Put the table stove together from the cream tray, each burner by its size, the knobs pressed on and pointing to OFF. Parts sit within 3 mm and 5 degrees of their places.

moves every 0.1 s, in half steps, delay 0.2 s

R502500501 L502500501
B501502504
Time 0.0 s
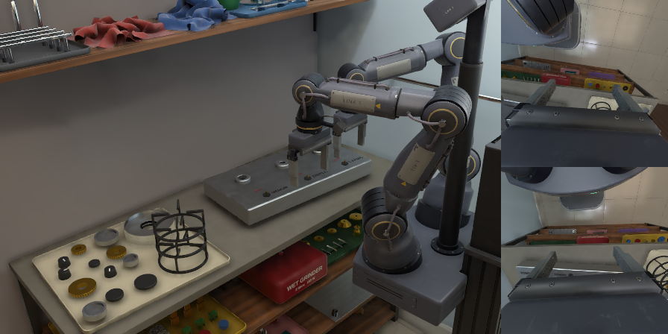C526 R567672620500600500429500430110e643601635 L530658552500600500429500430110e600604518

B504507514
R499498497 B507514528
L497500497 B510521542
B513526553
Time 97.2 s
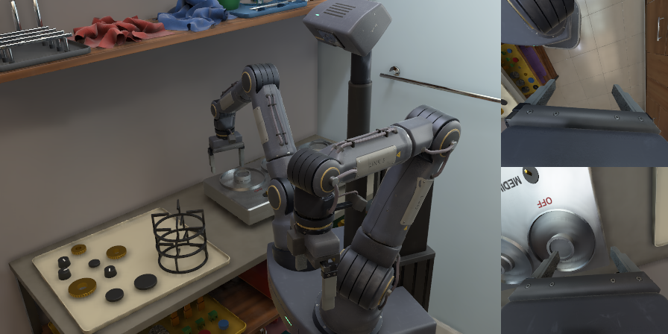C526 R465712677499600502409500458099e501612619 L521658442500600500531500405110e583605489

R413496433505476504500
R417496432505474504500
R421498429505474504500
R423500428506474507500
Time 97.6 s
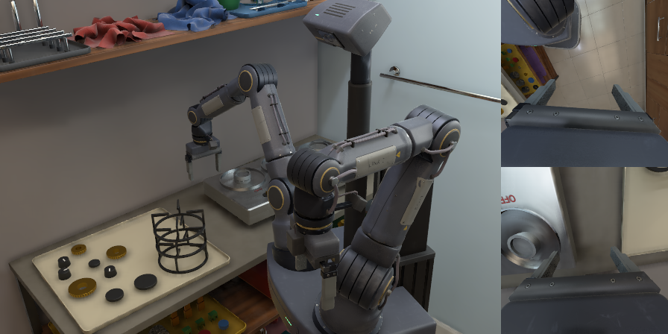C526 R446710664497600506418500443099e499611616 L521658442500600500531500405110e583605489

R420502425506472507500
R420502425504472506500
R425506424504472506500
R427506423504472506500
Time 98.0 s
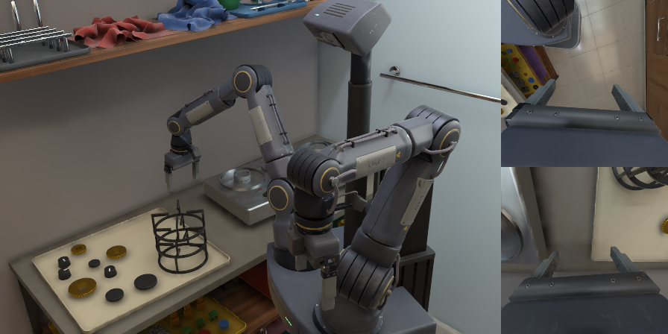C526 R429711648491599509431500428099e495612615 L521658442500600500531500405110e583605489

R428508421504470506500
R428510421503472508500
R431512420503472508500e461522501
R433514421503472508500
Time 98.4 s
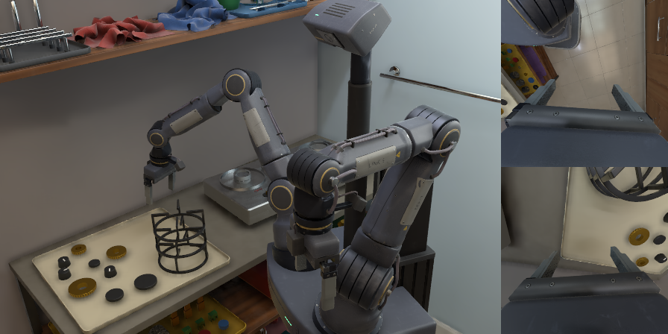C526 R412712632486599509449501414099e487615614 L520658442500600500531500405110e583605489

R432516418501472507500
R433516415501472507500
R435516415501472507500
R437518414501474509500
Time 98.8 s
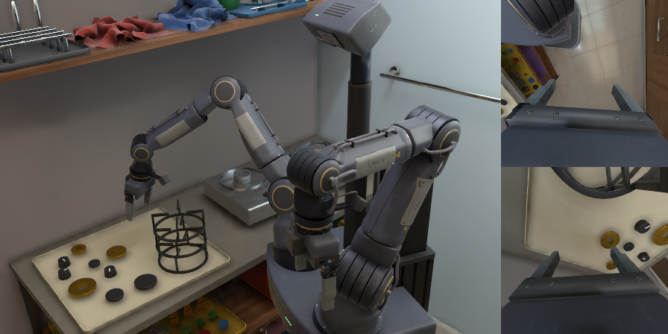C526 R396716614479597507468500405099e477620613 L520658442500600500531500405110e583605489

R438520413501474509500
R443518412501476507500
R446520409501478507500
R448520410500478506500
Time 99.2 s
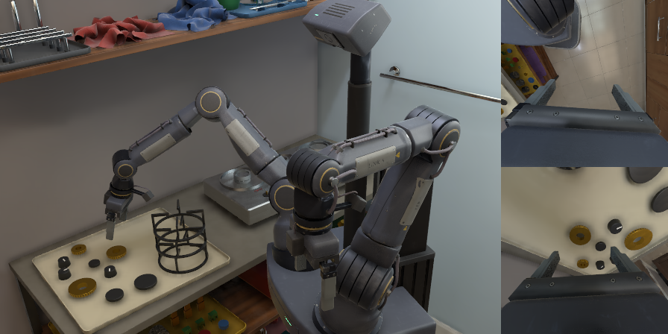C526 R382720595472596503488500401099e466626609 L520658442500600500531500405110e583605489

R452520410500480506500
R460520413500482506500
R468524420499486504500e461538467
R473526433499490504500e466538471
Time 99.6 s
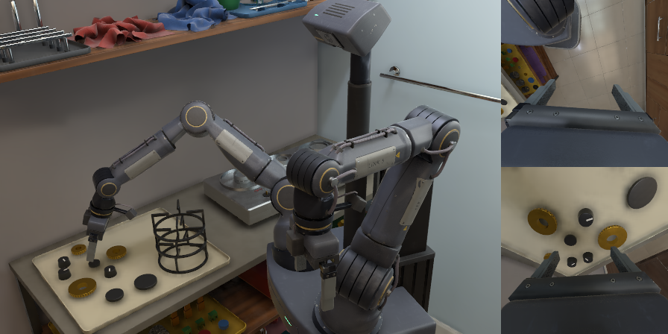C526 R370725576468595499504500400099e455634601 L520658442500600500531500405110e583605489

R483530452
R490532466
R494528483
R499520493
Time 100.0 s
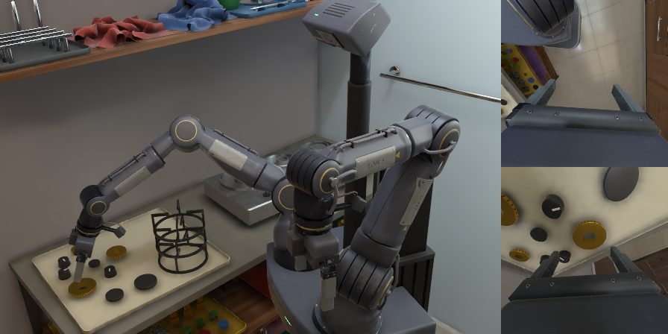C526 R364731561466594496512500401099e448642594 L520658442500600500531500405110e583605489

R503510499
hold
R502498501
hold
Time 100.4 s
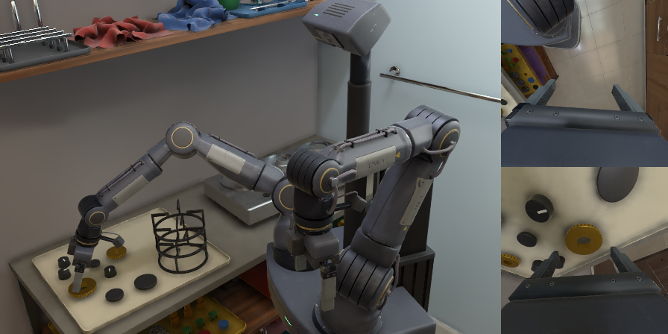C526 R363736558466594496512500401099e445645591 L520658442500600500531500405110e583605489

hold
hold
R502498501
hold
hold
R502498501
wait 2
R502508501
R504520501
R504528501
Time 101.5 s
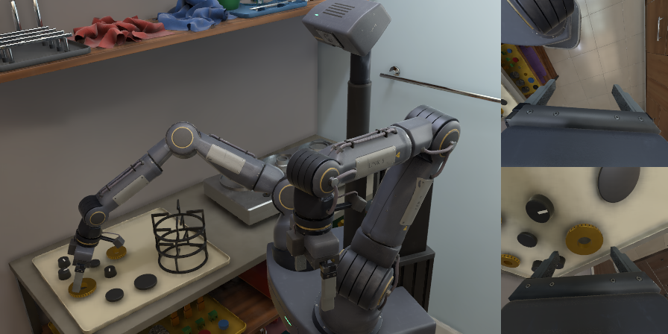C526 R363737558466594496512500401099e445645592 L520658442500600500531500405110e583605489

R503530499
R501522498
R500508500
R502502501
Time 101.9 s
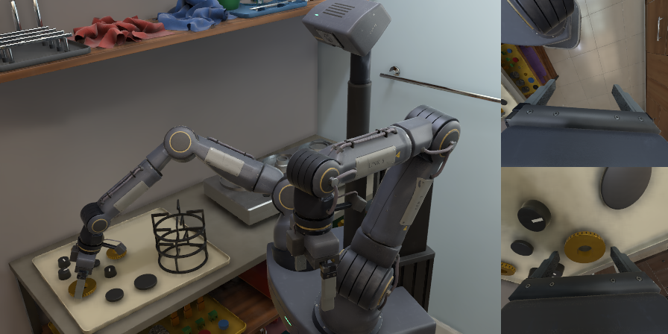C526 R363743558466594496512500401099e444648591 L520658442500600500531500405110e583605489

hold
hold
R503498499500500500469
hold
hold
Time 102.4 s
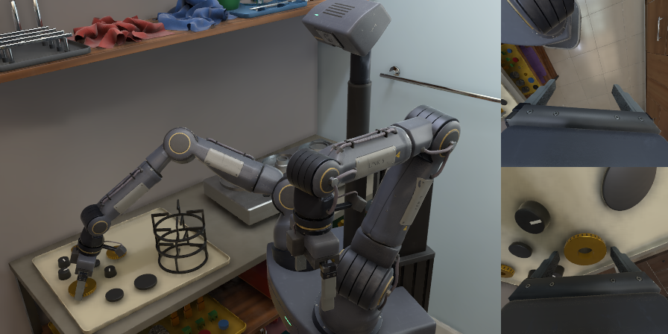C526 R363744559466594496512500401099e444648591 L520658442500600500531500405110e583605489

hold
hold
hold
hold
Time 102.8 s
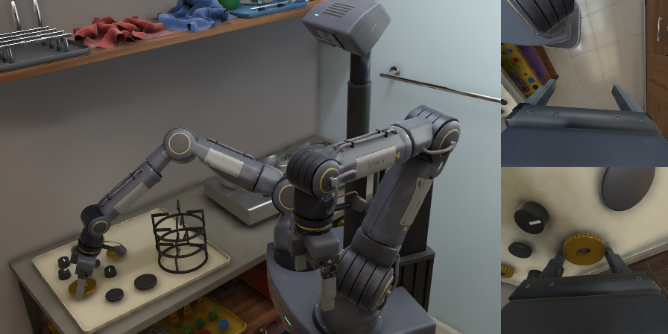C526 R363744558466594496512500401078e444648591 L520658442500600500531500405110e583605489

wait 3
R501476503
R502454505
R504434517499502502500
R508426533500506500500
R515428560500512500500
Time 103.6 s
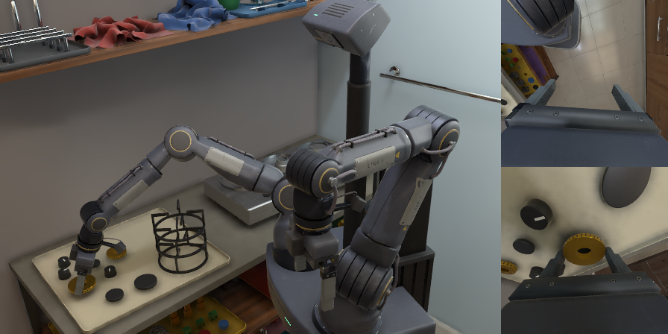C526 R363740559466594496512500401078e445646591 L520658442500600500531500405110e583605489

R524438581500514500500
R535452600500518500500e546460551
R544458610502520501500e554458554
R554466612502522501500
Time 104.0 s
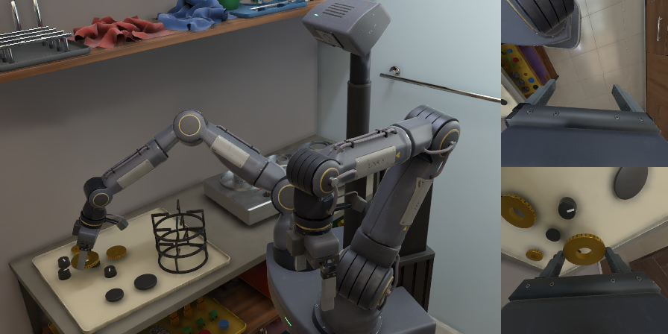C526 R366726571466594498504500400078e452636598 L520658442500600500531500405110e583605489

R560470608500524500500
R565474606500524500500
R568474603500524500500
R575476602500526500500
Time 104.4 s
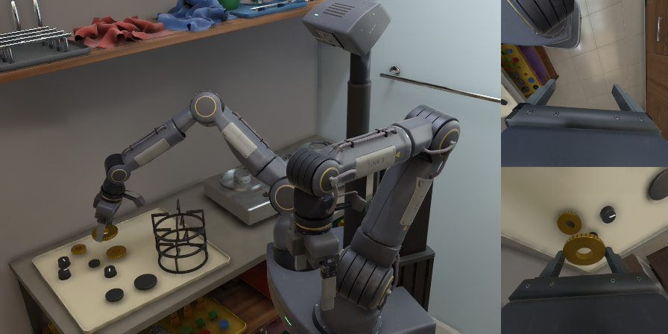C526 R377719596466594504487500401078e465627608 L520658442500600500531500405110e583604489

R577478598500528500500
R581478599500528500500
R583480598500528500500
R588480598502530501500
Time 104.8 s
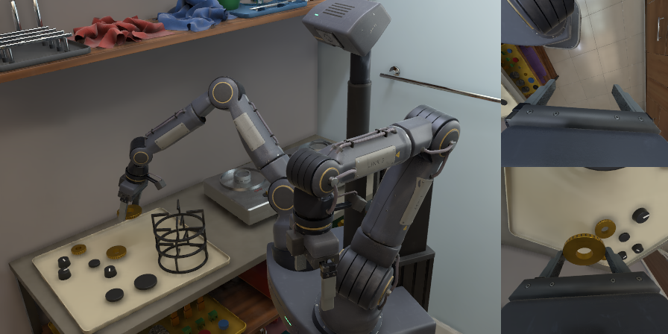C526 R393714618468594510468500405078e479618613 L520658442500600500531500405110e583604489

R586480593502530501500
R588480592501530498500
R590482592501530498500
R589484590500530500500
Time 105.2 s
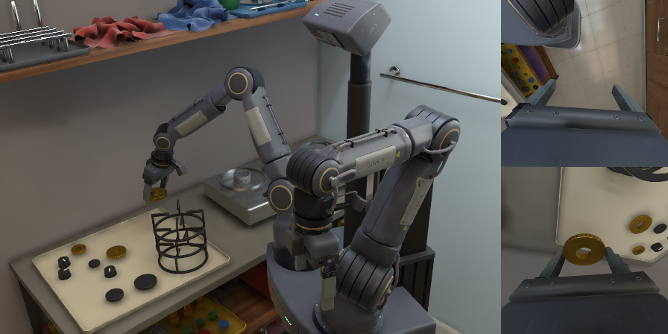C526 R411711639470594518448500414078e491612614 L520658442500600500531500405110e583604489

R593486591500532500500
R594486588500532500500
R594486588502532501500
R593488585502530501500
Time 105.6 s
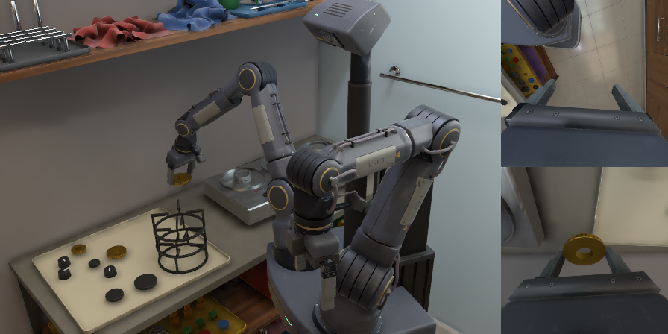C526 R430708660476594524430500429078e500609612 L520658442500600500531500405110e583604489

R597490586500530500500
R597490585500530500500e512504513
R596490582501530498500e510508517
R601492582501530498500
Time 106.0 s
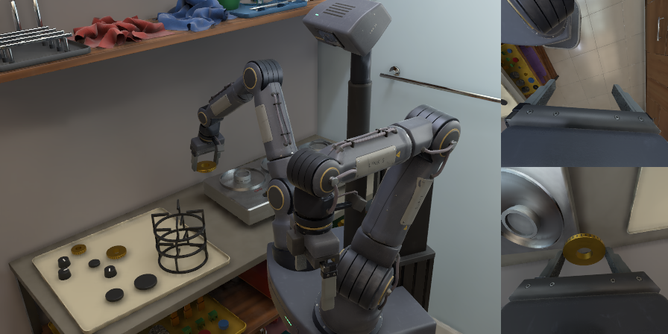C526 R451707679482594529415499447078e503608612 L521658442500600500531500405110e583604489

R599494576502530501500
R599494576502530501500
R601494575500528500500
R600496573500526500500
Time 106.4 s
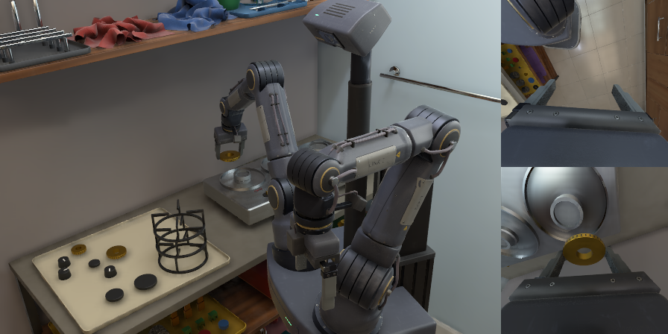C526 R472706697489594532405500468078e505610617 L521658442500600500531500405110e583605489

R603496572503526499500
R605498571503526499500
R609498568500526500500
R612498565500524500500e529540551
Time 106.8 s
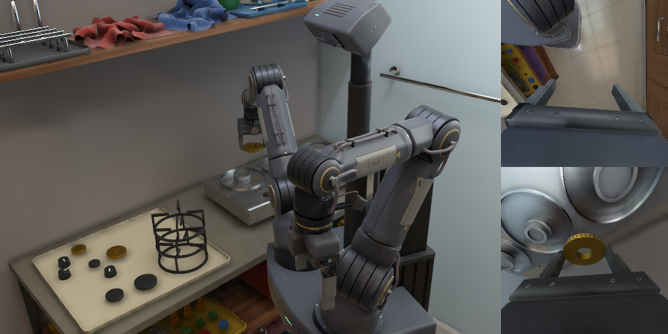C526 R494706714496594534401500488078e506615625 L521658442500600500531500405110e583605489

R608498559503522499500e534540548
R610500553503522499500
R612502549502520501500
R610504542500518500500
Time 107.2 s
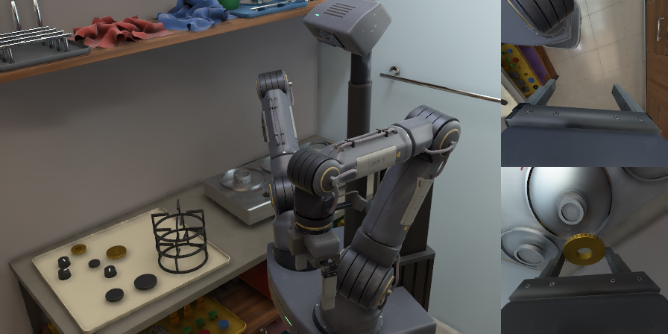C526 R518707729502594534400500507078e511624636 L521658442500600500531500405110e582605489

R601506532501514498500
R592508522503510499500
R578508514
R561512509
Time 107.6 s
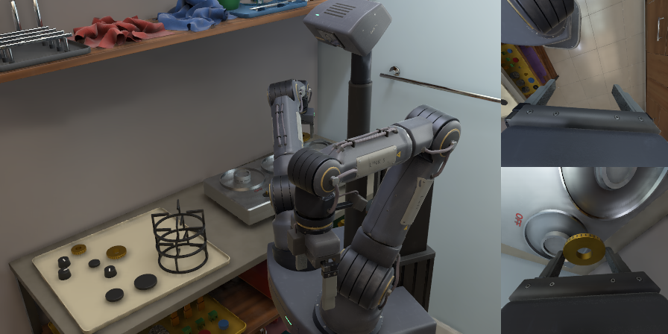C526 R542709739507594533402500520078e520635645 L521658442500600500531500405110e582605489

R545516505
R528518500
R512514498
R503506497
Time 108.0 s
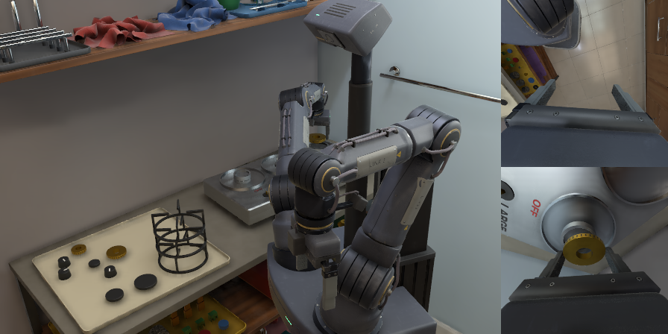C526 R556713742507594533402500522078e528642649 L521658442500600500531500405110e582605489

hold
hold
hold
hold
R497494497
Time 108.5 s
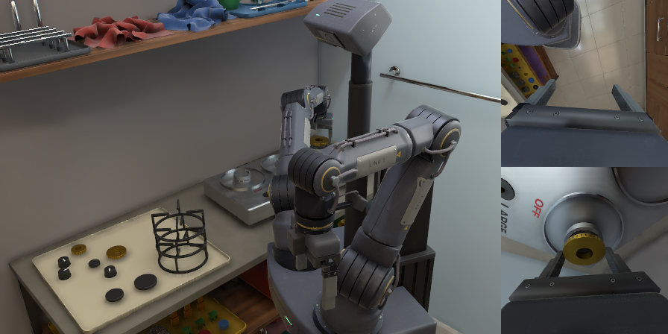C526 R558715742507594533403500522078e529643649 L521658442500600500531500405110e583605489

hold
R498494495
hold
hold
hold
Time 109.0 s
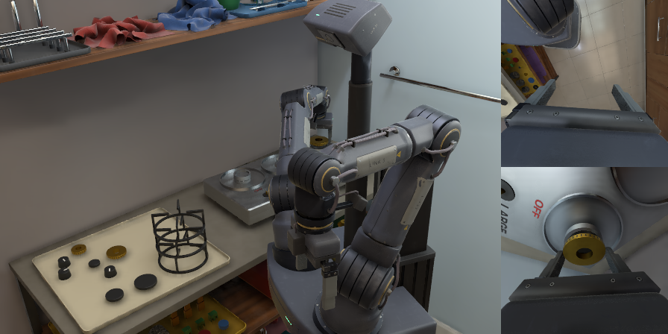C526 R558715742507594534403500522078e529643649 L521658442500600500531500405110e583605489

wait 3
R499496497
R499498497
R501502498
R501506496
R500506496
R499504497
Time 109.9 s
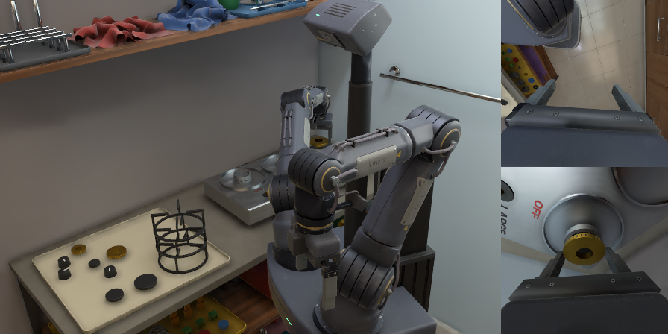C526 R558716742507594533403500522078e529643649 L521658442500600500531500405110e583605489

R498504499
R499506497
hold
hold
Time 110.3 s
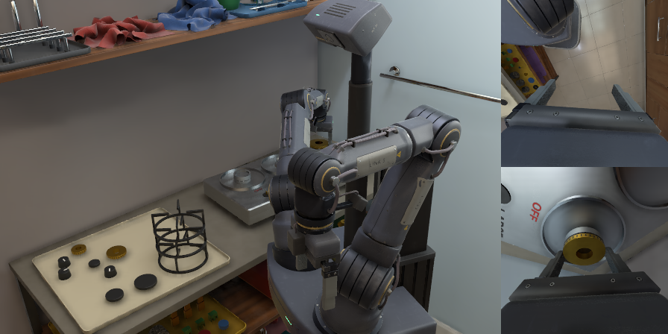C526 R558719742507594533403500522078e529644650 L521658442500600500531500405110e583605489

R499498497500500500512
R499496497
hold
hold
hold
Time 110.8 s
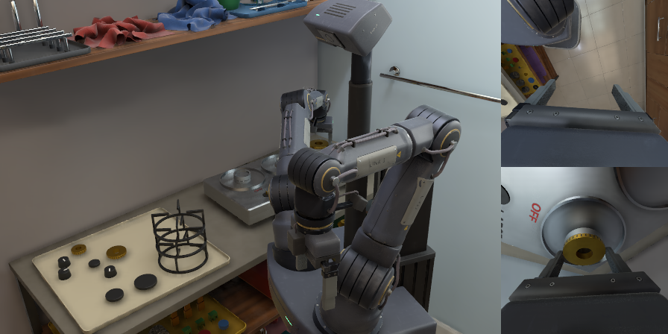C526 R558719742507594534402500522087e529644650 L521658442500600500531500405110e583605489

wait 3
R499480497500500500493
R497460497
R487450488
R471452475498496499500
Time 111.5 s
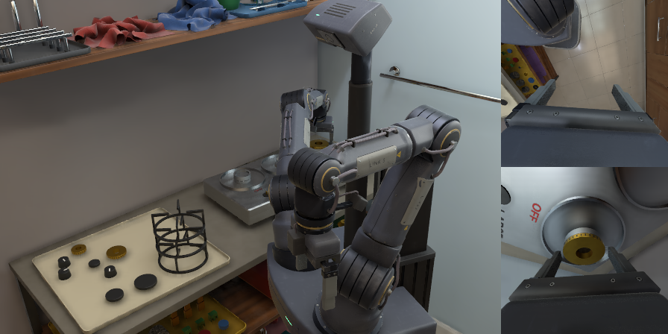C526 R558717741507594533402500522090e529643650 L521658442500600500531500405110e583605489

R447460459498490499500
R429468446497486501500
R418476435496484500500
R416484431496482500500
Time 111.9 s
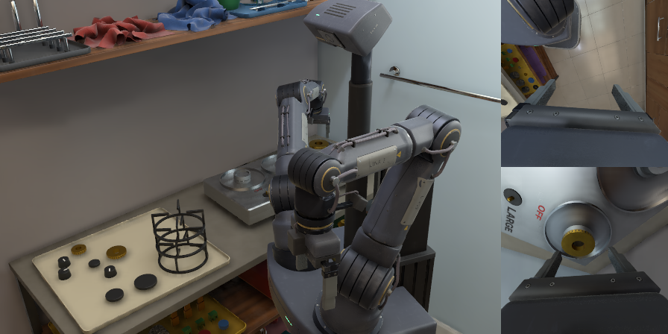C526 R552708737507594533402500519090e525634644 L521658442500600500531500405110e583605489

R413492433496480500500
R415494433494480500500
R411494432493478501500
R416496431495478502500
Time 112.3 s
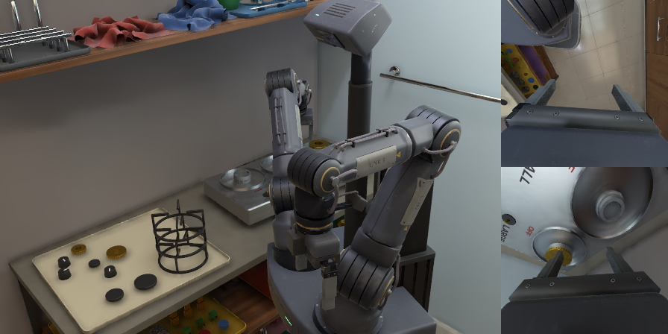C526 R534704723502595531400500505083e516621633 L521658442500600500531500405110e583605489

R412498430496476500500
R412498430494476500500
R414500431494476500500
R412502430494474500500
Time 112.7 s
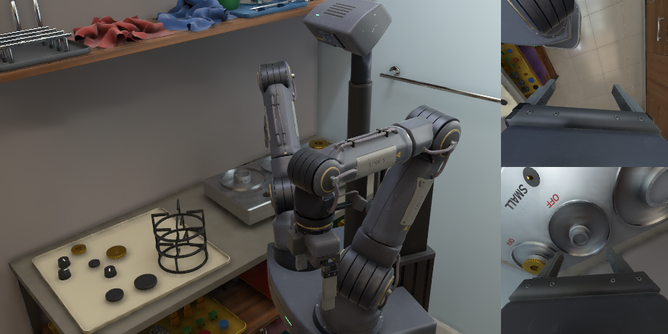C526 R514704708497596528401500488083e511612622 L521658442500600500531500405110e583605489

R412502430494472498500
R414504431494472498500
R416506431494474498500
R417506434494474498500
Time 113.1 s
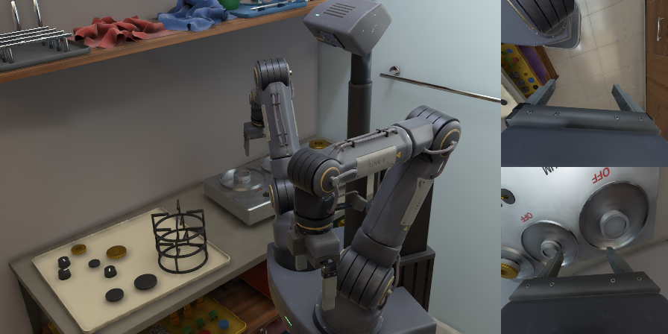C526 R495704693493597523405500469083e509607613 L521658442500600500531500405110e583605489

R415508433493472497500
R416508431493472497500
R416510431494472498500
R417512432494472498500
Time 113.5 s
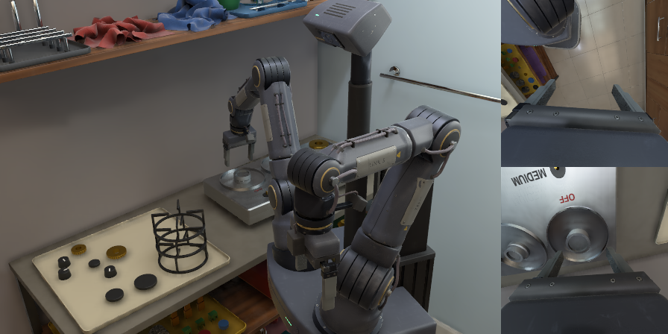C526 R476706678491598517413501450083e509605609 L521658442500600500531500405110e583605489

R414514431494472498500
R416514431495472496500
R417516432495474496500
R415518433497474497500
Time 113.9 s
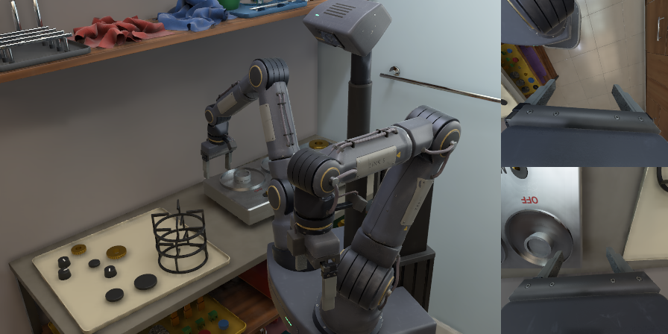C526 R457709663490599511426500433083e507606610 L521658442500600500531500405110e583605489

R417518434497474497500
R417518432497472497500
R419518433497474497500e456530528
R417520432497474497500
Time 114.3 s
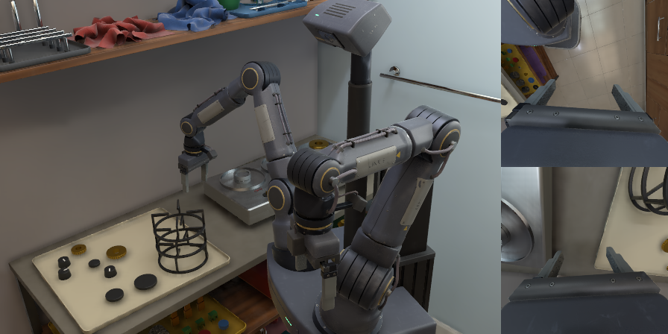C526 R439713649492600506441500419083e500610614 L521658442500600500531500405110e583605489

R420520436497476497500
R417520432497478497500
R417522432498478495500
R420522436500478496500
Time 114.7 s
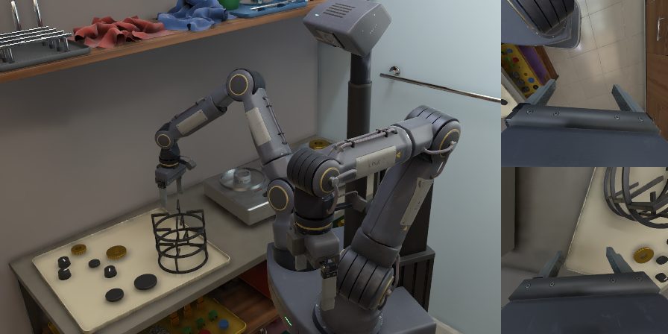C526 R421718634494600503458500409083e489617619 L521658442500600500531500405110e583605489

R420522436499480497500
R422520436499482497500
R421520438499482497500
R423524439499484497500
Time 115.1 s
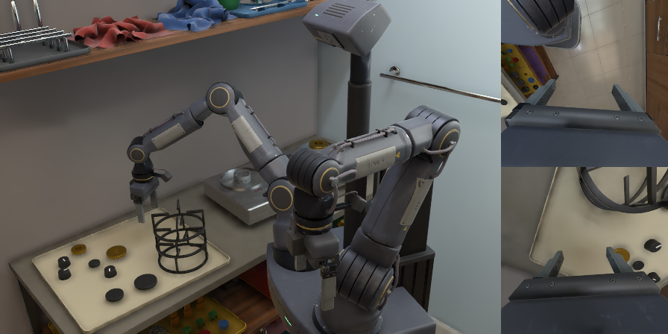C526 R402723620498600501473500404083e473627619 L520658442500600500531500405110e583605489

R434528445500488500500e438558477
R445528454500494500500
R461530469
R472532478499498502500
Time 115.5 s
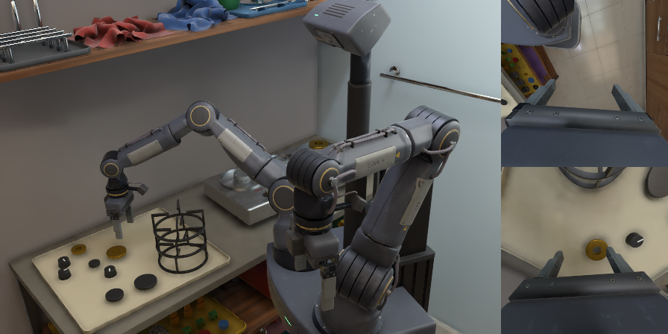C526 R386729607500600500485500401083e458639614 L520658442500600500531500405110e583605489

R486528488
R496520494
R501510498
hold
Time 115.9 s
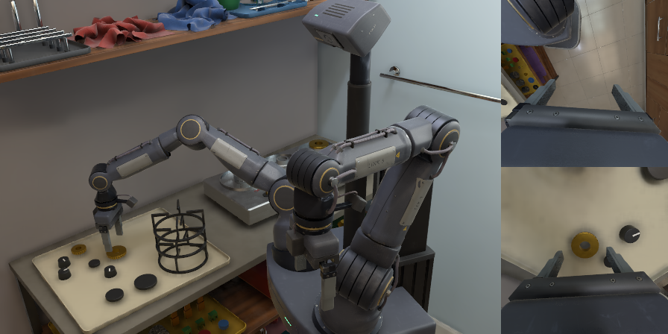C526 R379736602500600500486500401083e451647610 L520658442500600500531500405110e583605489

hold
R502498501
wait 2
R504498500
hold
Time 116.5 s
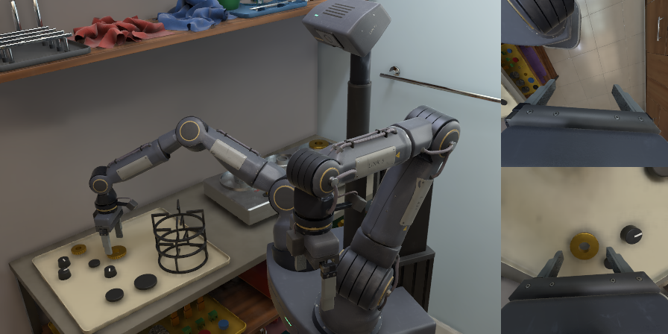C526 R379737602500600500486500401083e451648610 L520658442500600500531500405110e583605489

R504498501
hold
hold
hold
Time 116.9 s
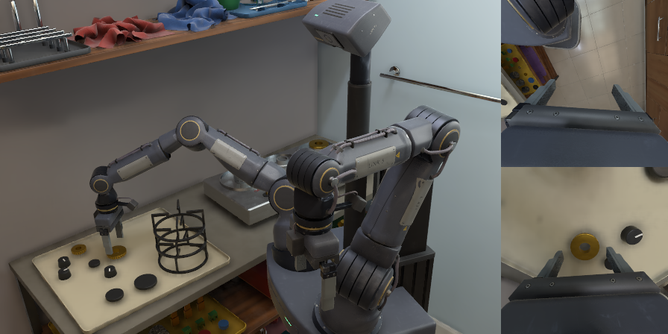C526 R379737602500600500486500401083e451648610 L520658442500600500531500405110e583605489

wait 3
R503508499
R503520497
R503530499
R502530501
R502522501
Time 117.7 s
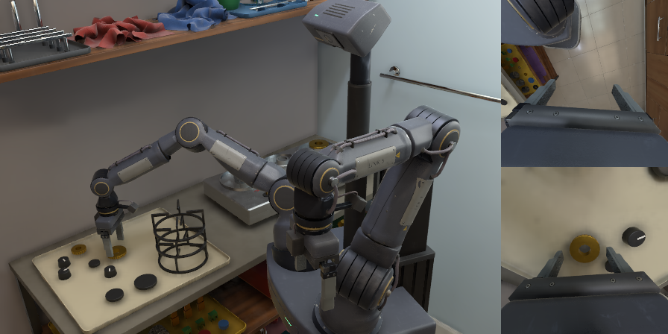C526 R379740601500600500486500401083e450649610 L520658442500600500531500405110e583605489

R503510499
hold
hold
R501496498500500500469
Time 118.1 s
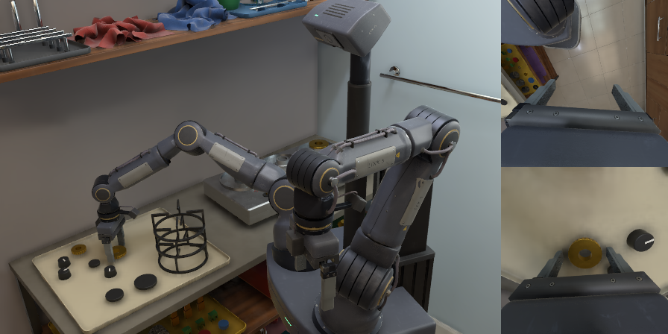C526 R379745602500600500486500401083e449651610 L520658442500600500531500405110e583605489

hold
hold
hold
hold
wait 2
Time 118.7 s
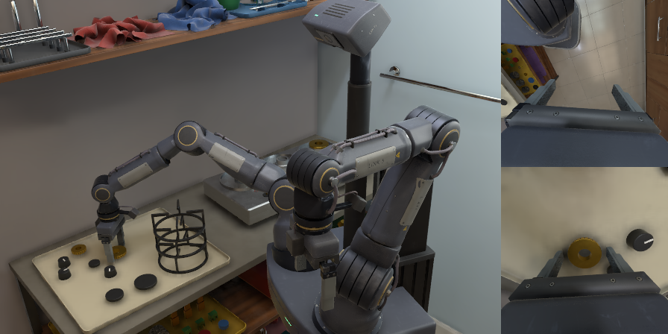C526 R379745601500600500486500401083e449651610 L520658442500600500531500405110e583605489

hold
hold
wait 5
R504478501
R506458502500502500500
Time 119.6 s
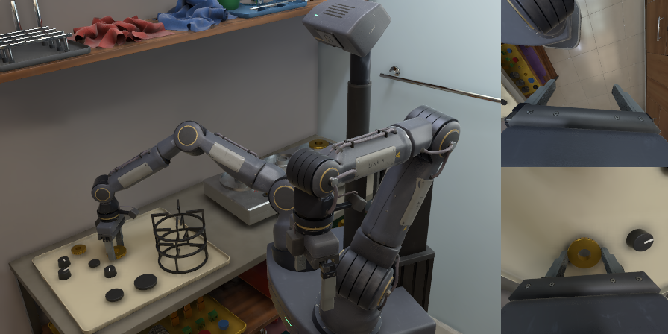C526 R379745601500600500486500401063e449651610 L520658442500600500531500405110e583605489

R515440510500506500500
R529436520500510500500
R548440537500514500500
R564448550500518500500
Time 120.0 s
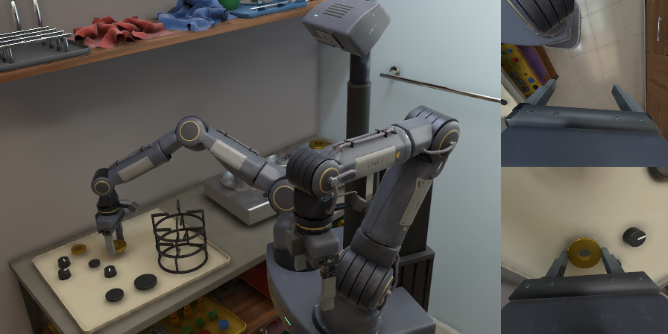C526 R381737603500600500484500401063e452646611 L520658442500600500531500405110e583605489

R575456560500522500500e564444534
R578462564500524500500e567448531
R580466564500524500500e565452520
R582466565500526500500e568454514
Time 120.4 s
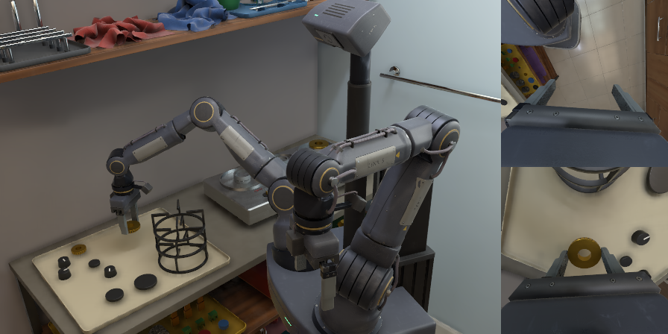C526 R393726613500600500471500404063e464634617 L520658442500600500531500405110e583605489

R582466563501528498500
R582468565501530498500
R580472563500530500500
R582472565500530500500
